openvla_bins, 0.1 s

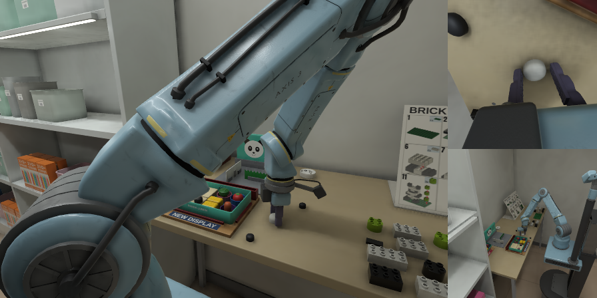R 135 177 602, 2 96 29, -3 -29 96, 42. Base. Camera 367, -3 -95 -30

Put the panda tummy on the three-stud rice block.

128 128 128 128 128 128 95 128 128 128
